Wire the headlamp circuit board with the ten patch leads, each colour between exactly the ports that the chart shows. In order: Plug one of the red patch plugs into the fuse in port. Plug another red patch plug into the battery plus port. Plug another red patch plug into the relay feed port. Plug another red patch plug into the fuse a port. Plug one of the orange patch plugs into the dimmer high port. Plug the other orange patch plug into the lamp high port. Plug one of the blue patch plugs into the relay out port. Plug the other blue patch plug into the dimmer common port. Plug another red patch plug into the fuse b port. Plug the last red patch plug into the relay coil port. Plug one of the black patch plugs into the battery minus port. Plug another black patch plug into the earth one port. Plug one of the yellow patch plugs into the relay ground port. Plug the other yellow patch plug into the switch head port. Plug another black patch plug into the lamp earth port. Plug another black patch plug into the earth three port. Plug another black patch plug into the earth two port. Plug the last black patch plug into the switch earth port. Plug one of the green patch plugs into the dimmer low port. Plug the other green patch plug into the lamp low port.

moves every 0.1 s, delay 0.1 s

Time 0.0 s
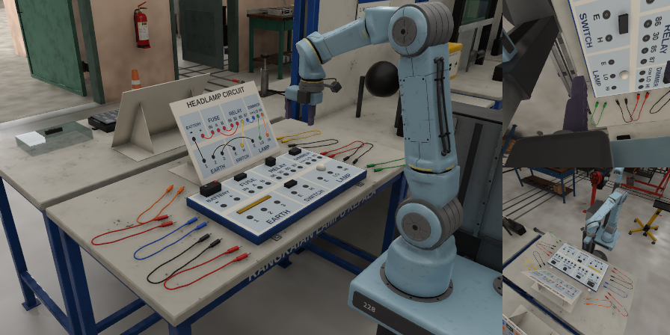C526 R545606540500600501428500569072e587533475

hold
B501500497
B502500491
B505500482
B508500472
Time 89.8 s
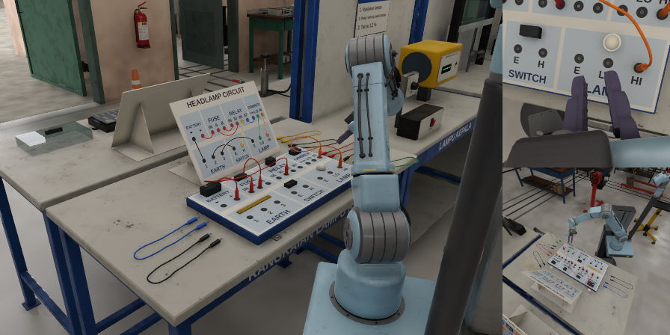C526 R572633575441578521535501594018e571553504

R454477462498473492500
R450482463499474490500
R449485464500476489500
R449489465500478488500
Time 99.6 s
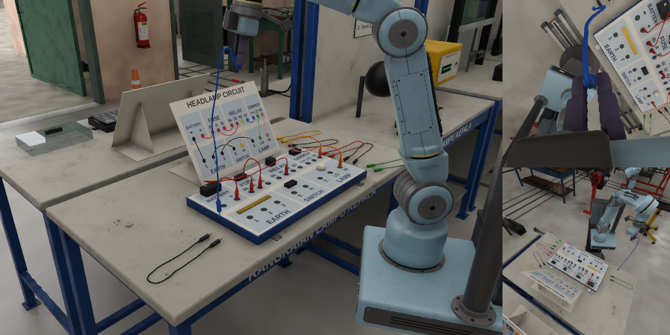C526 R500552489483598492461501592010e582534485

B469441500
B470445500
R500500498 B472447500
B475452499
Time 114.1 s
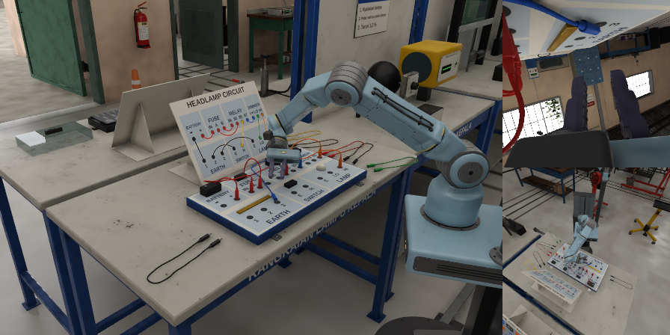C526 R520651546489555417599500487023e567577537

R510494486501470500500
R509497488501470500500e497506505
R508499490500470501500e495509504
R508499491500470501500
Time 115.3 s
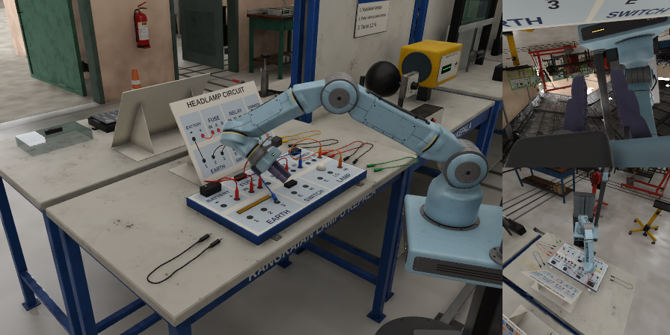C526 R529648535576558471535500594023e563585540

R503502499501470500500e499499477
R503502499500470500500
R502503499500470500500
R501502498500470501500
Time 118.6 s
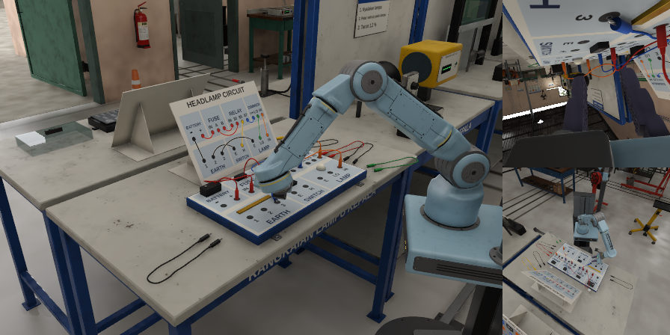C526 R530653533529559576407500536032e572570518

R503497501500529500500
R503497501500529499500
R502497501500529499500
R501497501501528499500
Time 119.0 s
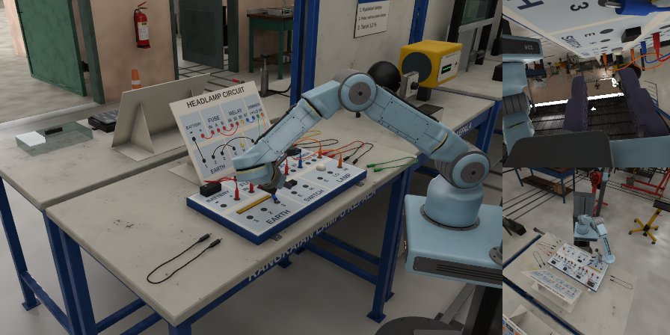C526 R531651533559559556431500573032e567576520

R501497500501529500500
R501498500500529500500
R501498501500529499500
R500498500500529499500
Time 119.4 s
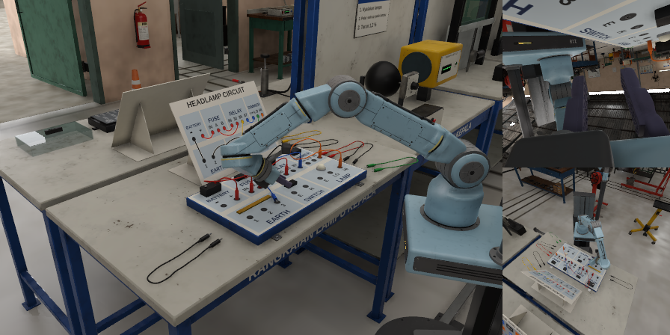C526 R531650533577559526469500595032e563582525

R499498500500529500500e498505524
R499498500500529500500
R499498499500529499500
R498498499500529499500
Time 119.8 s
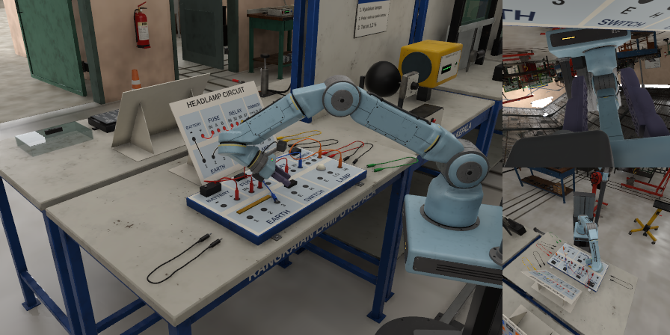C526 R531650533580559490513500599032e562584534

R497498500500529500500
R497499501500528500500
R496499500500528500500
R495498500500529500500
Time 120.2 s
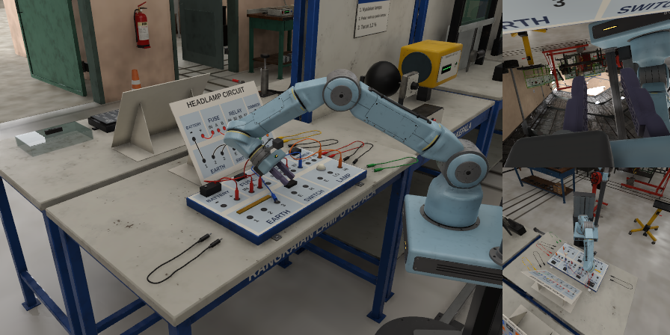C526 R530649532569558457554500584032e564582540

R495498501500530500500
R495499501500530500500
R495499502500529500500e508487492
R494499502500528500500e507487490
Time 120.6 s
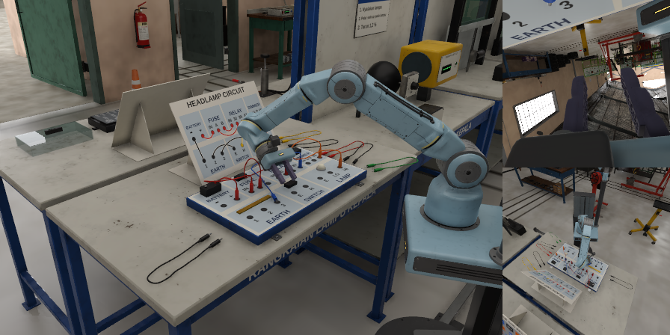C526 R528649533543558431585500553032e568577541

R494499503501529500500
R493499505501529500500
R493499506500529500500
R493499507500529500500
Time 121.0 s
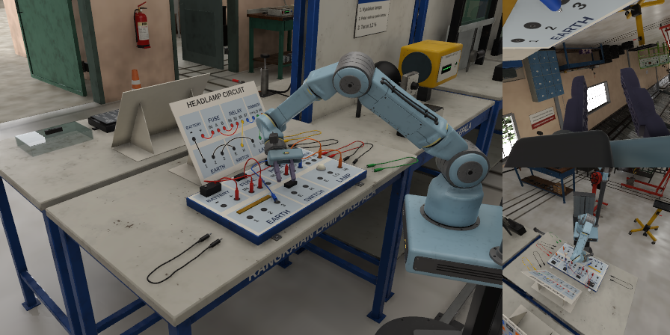C526 R525648534509559420599500511032e571571537

R493500510500528500500
R492501514500525500500
R491503521501521500500e499501494
R490510527501512500500
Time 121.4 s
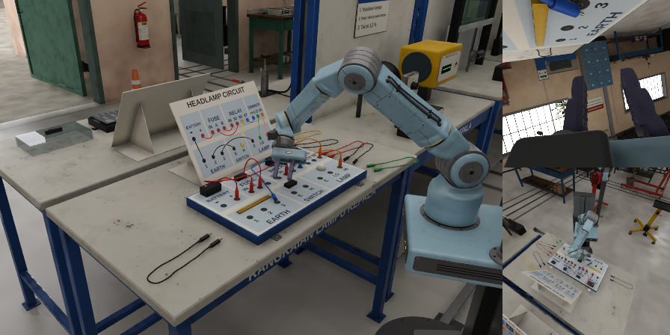C526 R522648540477558422596500471032e574567533

R490518529
R494519522
R498516510
R499509502
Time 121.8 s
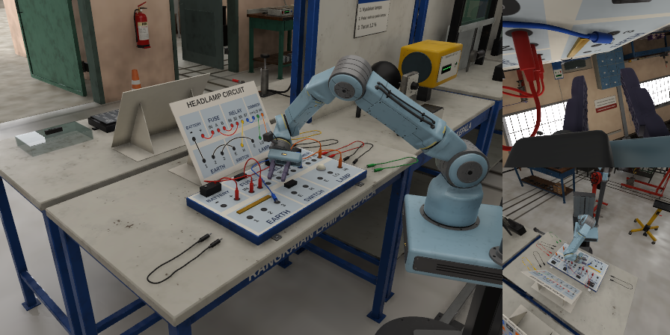C526 R518655550472559424594499465032e569573538

hold
hold
hold
R501491496499498500491
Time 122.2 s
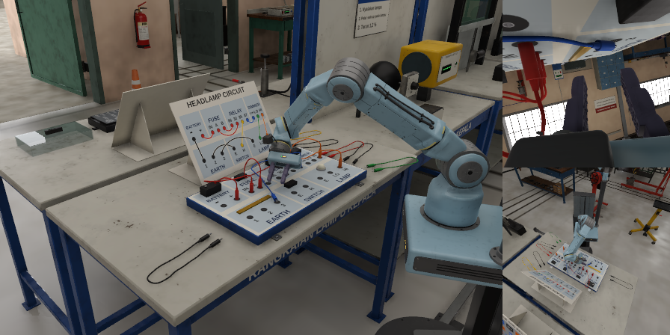C526 R518657550472559424594500465032e568575539

R503482492499494501500
R507482487499485501500
R509487482498477500500
R509491483498473500500
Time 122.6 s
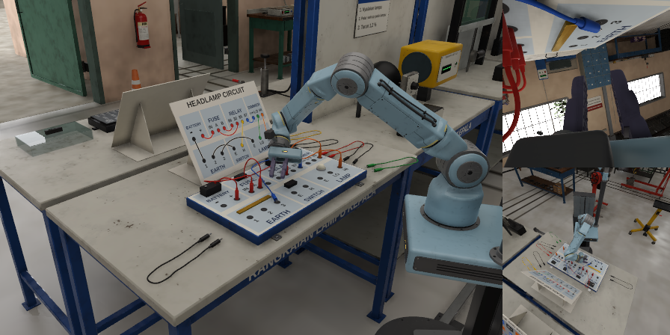C526 R520650546484558420598500480023e571572539

R509494485499471500500
R508497488499471500500
R508499489499470500500
R508499491499471500500e492513505
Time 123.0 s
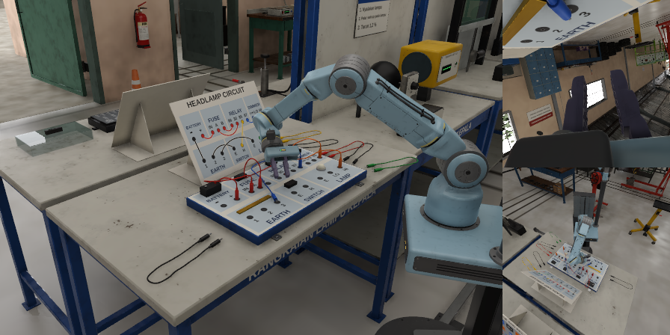C526 R524648540520557420597500524023e570574544

R507499492499471500500
R507501493499471500500
R507501495499472500500
R507501495499471500500
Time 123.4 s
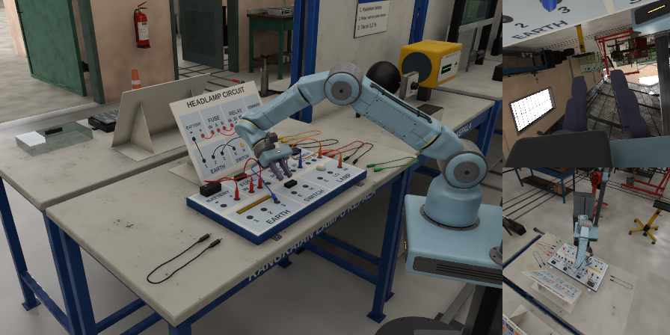C526 R527648537552556436577500563023e567579546

R506501496500472500500
R505501497500472499500
R505501497500471499500
R504503498500471500500
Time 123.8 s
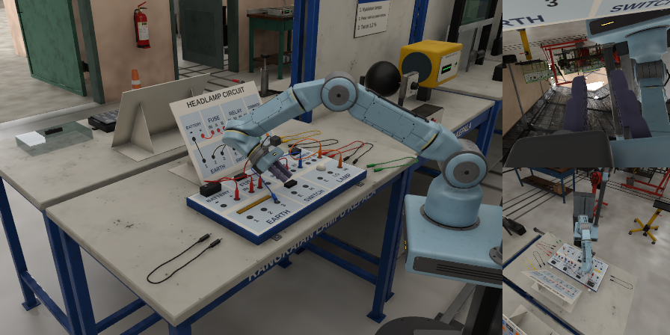C526 R530648535575555463544500590023e564584546

R504502498500471500500
R504502499500471500500
R503502499500471500500
R502503499500471500500
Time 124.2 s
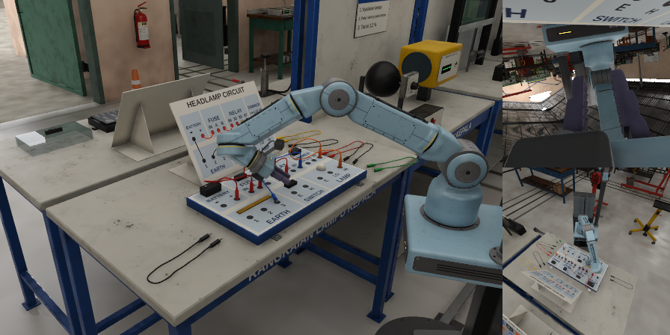C526 R531649534584555499501500600023e562587540

R501503499500471500500
R500503499500471500500
R500503499500470501500
R500502499500471501500
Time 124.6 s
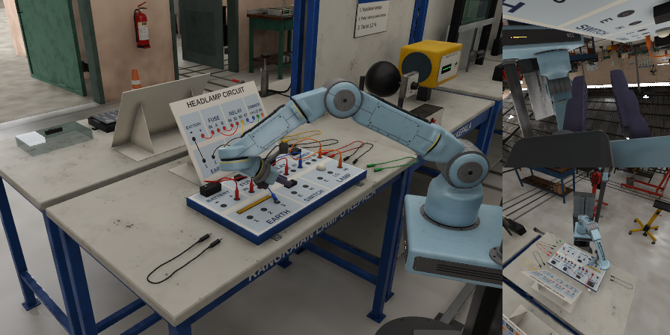C526 R531651534576554535458501591023e562585530

R499502499500472501500
R498503498500471500500
R498504498501471500500
R498504498500471501500
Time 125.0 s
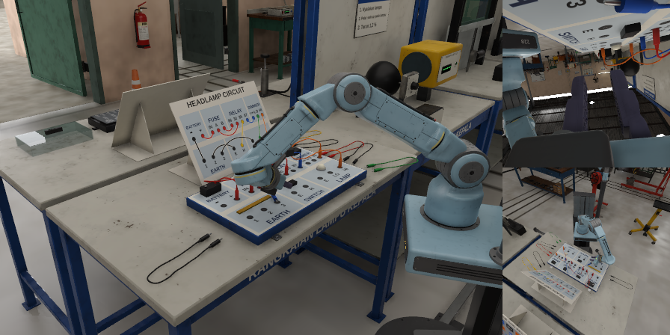C526 R531652533554554564423501564023e565579524

R497504498500471501500
R497504498500471501500
R497505497499471500500e510486502
R497504497499471500500e510486504
